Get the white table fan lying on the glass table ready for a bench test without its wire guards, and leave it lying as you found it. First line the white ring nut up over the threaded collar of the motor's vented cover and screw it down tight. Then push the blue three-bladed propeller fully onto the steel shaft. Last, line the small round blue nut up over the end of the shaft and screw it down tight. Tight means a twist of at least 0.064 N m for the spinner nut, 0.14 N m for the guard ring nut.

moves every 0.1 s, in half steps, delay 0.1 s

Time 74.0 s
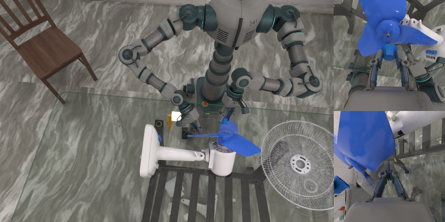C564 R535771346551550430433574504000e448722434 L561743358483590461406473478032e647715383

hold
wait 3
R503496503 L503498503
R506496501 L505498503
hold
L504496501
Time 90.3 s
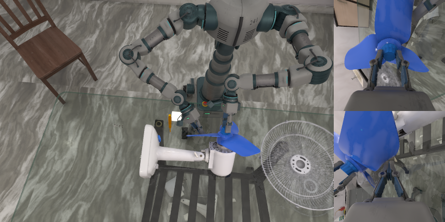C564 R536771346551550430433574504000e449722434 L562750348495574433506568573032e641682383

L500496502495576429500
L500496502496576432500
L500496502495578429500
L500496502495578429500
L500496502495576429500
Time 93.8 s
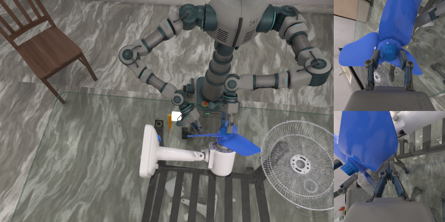C564 R535770346551550430433574504000e449723434 L562750348495574433451557566049e643691382

L502498502503424570500e505552497
L502498502503422570500
L502498502503424570500
L502498502503424570500
L502498502505424571500
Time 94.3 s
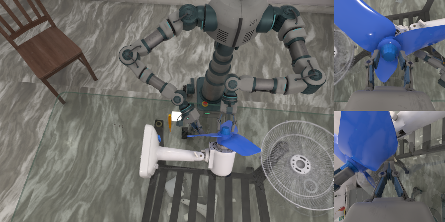C564 R535770346551550430433574504000e448723434 L562750348495574432400501508049e645707382

L502498500504424568500
L504498501503448546500
L502498502500480518460
L502496502499498504460
L502498502498502500460
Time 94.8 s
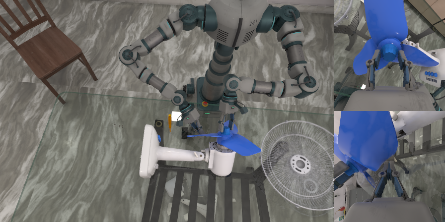C564 R535770346551550430433574504000e448723434 L562750348495574433410467471033e645716383

L502498502498500498490
L502496502500502498490
L502496502499526477490e501472496
L502496500497558448500
L502496500496574434500
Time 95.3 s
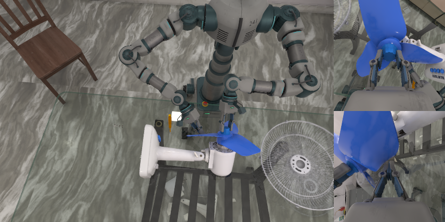C564 R535770346551550430433574504000e449723434 L562750348495574433401486492033e645710382

L502496500494576431500
L502496500494578431500
L502496502494576431500
L502496502494578431500
L502496502496578432500
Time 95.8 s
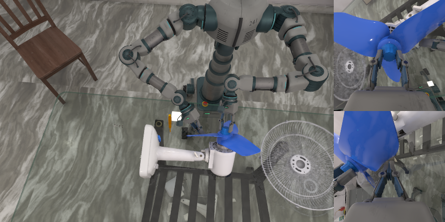C564 R535770346551550430433574504000e449723434 L562750348495573432433548557033e644695382

Re500502498 L502496502496576432500e487442505
L502496502496576432500
L502496502497576430500
L502494502497576430500
L502494502497578430500
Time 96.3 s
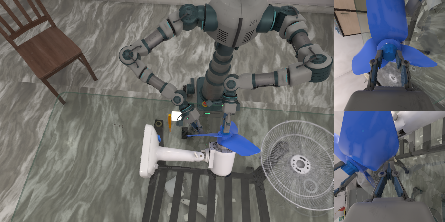C564 R535770346551550430433574504000e448723434 L562750348495574433526566570033e640680384

L502494502497576430500
L502494502494574431500
L502494502494576431500e472454516
L502494502495576429500
L502494502493576429500
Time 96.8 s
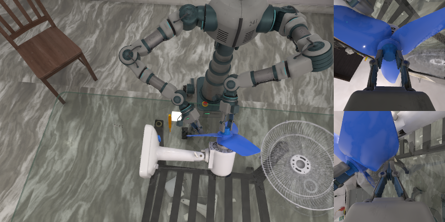C564 R535770346551550430433574504000e448723434 L562750348495575434591531527033e635670387

L502494502493578429500
L502494502495578429500
L502494502494578431500
L502494502494576433500
L502494502495552456500
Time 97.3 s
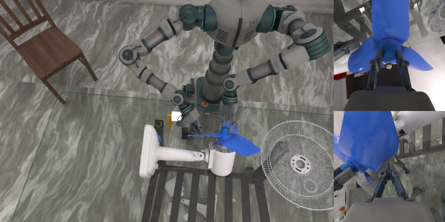C564 R535770346551550430433574504000e448723434 L563750348496574433579461452033e625658393

L502494502497520483500
hold
hold
L501494504500500502516
hold
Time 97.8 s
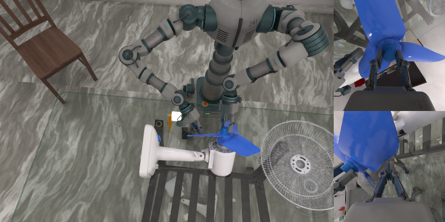C564 R535770346551550430433574504000e448723434 L563750347496574433571455446033e624657394

hold
hold
L504500501502488511500e498504498
L504498501504458538500
L502498502505434562500
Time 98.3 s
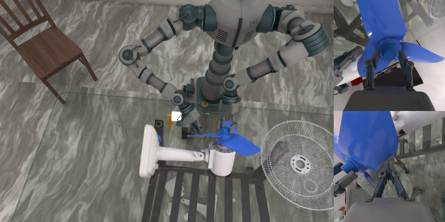C564 R535770346551550430433574504000e448723434 L563750348495574433578461451049e625657394

L503498503505424571500
L504498501505422571500
L502498500504424568500
L502498502503424570500e520540482
L502498502505424571500
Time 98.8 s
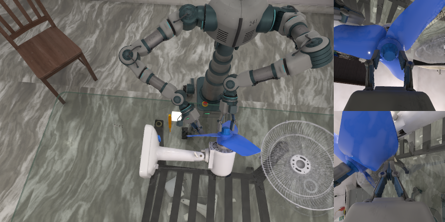C564 R535770346551550430433574504000e449723434 L562750348495574433595523519049e633666388

L502498502505426571500
L502498502503424570500
L502498502503422570500
L502496500505424571500
L503498503505426571500e514546491
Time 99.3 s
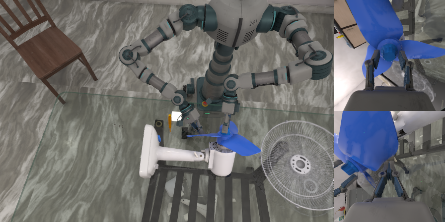C564 R535770346551550430433574504000e448723434 L562750348495574433527566570049e639679384

L503498503503424570500
L502498502504424568500
L502498502505424571500
L502498500503422570500
L502498500503422570500
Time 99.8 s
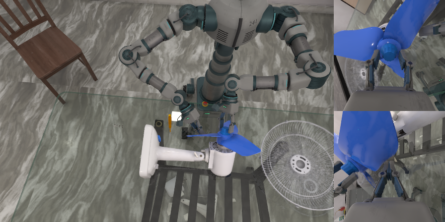C564 R535770346551550430433574504000e448723434 L562750348494574433435548558049e644692382

L502498502503424570500e500556500
L502498502503424570500
L503498503503422570500
L503500503504424568500
L502498502504436558500
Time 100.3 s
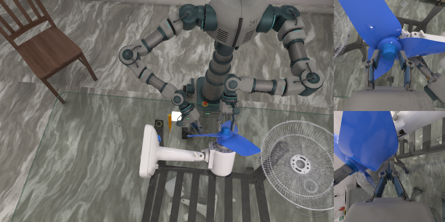C564 R535770346551550430433574504000e449723434 L562750348495574433401487493049e645708382

L502498502501466533500e497522503
L502498502500490510460
L502496502498500500460
L502496502500500498460
L504496501500500500490
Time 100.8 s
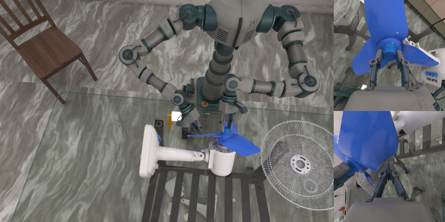C564 R535770346551550430433574504000e449723434 L562750348496574433410468471033e644714383

L503496503498512489490
L502496502496540462490
L502496500496564442500
L502496500496572434500
L502496500496574434500
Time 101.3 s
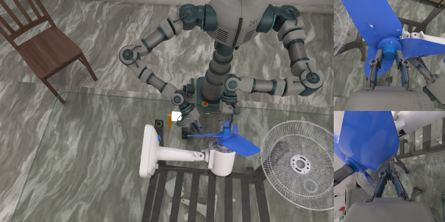C564 R535770346551550430433574504000e449723434 L562750348495574432400498505033e645708382

L502494502495574436500
L502494502495572436500
L500494502496574434500
L500494502496576434500e487442503
L500494502496574434500
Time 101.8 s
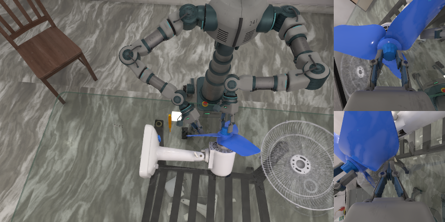C564 R536770346551550430433574504000e449723434 L562750348495573432452558566033e643690382

L500494502496574434500
L499494504495574436500
L499496504496574434500
L499496504496572434500
L499496504496572434500
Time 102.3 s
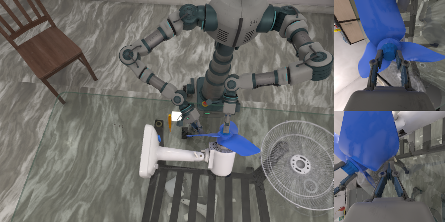C564 R536770346551550430433574504000e448723434 L563750347494574433543563565033e639677384

L499496504496572434500
L499496504496572434500e474456515
L501496504496574432500
L501496504496566440500
L501496504497548456500
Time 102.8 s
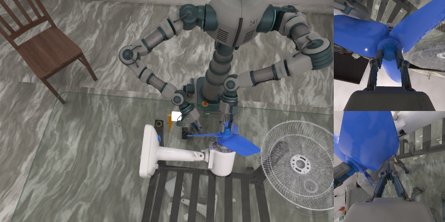C564 R535770346551550430433574504000e448723434 L562750347495574433596523517033e634668387

L501494504496534471500
L501494504497528475500
L501494504499526477500
L501494504499526477500
L503494505497528475500
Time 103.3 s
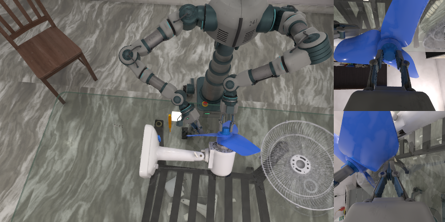C564 R535771346551550430433574504000e449723434 L562750347496575433598492484033e629662390

L503494505497530475500
L503494505498526479500
L503496503500500500500
hold
hold
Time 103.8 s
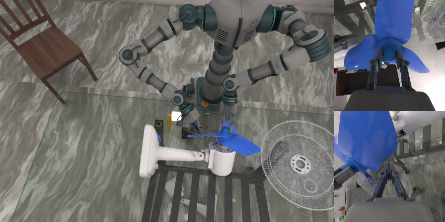C564 R535770346551550430433574504000e449723434 L562750348495574433595482473033e628661391

hold
hold
L503496503500500500527
hold
hold
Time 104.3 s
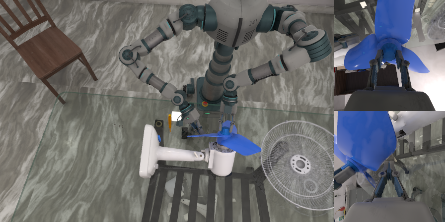C564 R535770346551550430433574504000e449723434 L562750348495574433595482473033e629661391

hold
hold
hold
hold
hold
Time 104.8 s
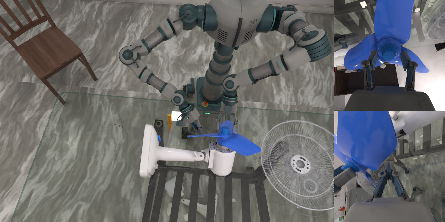C564 R535770346551550430433574504000e449723434 L563750348495574433595482473060e629661391

hold
R496490511 L501486513
R486480528e484496527 L504468529
R473470539e477488542 L510450541
R466464546500500500524 L516440548500500500515
R455462546 L534436544
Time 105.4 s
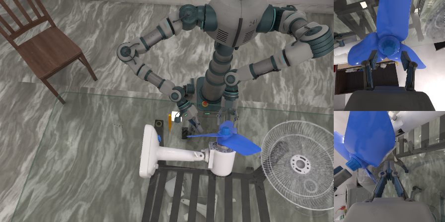C564 R532767351551550430433574504000e445721440 L563745353495574433595482473060e630656394

R444462543500500500540 L558434535500498500525
R432460539500500500540 L576432527
R425460535500500500540 L583436522500500500513e587460543
R424460531498500500540 L572446517
R424462529498500500540 L554458514
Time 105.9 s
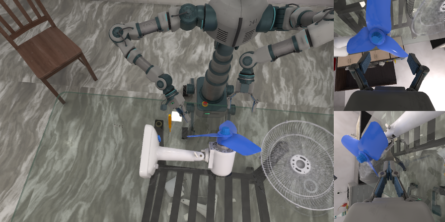C564 R515757362550550430432574504004e437708459 L579727362495574433595483473095e649643403

R435468525500500500540 L533474509
R453476517500500500540 L513490505
R472484508500500500538 L504496501
R489492504
hold
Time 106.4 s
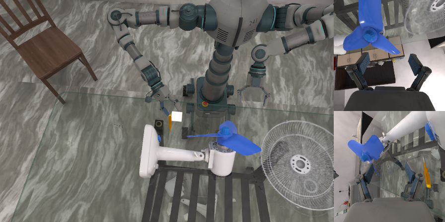C564 R499750368551550430433574504088e435702474 L586722364495574433595483473096e658641408

hold
hold
hold
hold
hold
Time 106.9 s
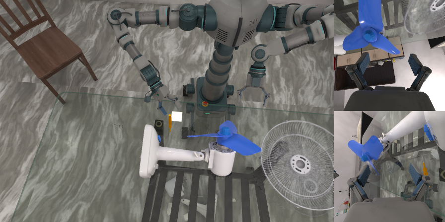C564 R499750368551550430433574504096e435701475 L586722363495574433595482474096e658641408

hold
hold
hold
hold
hold
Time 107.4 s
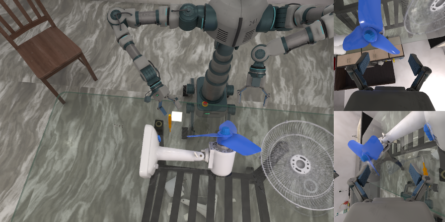C564 R499750368551550430433574504096e435701475 L586722363495574433595482474096e658641408

done
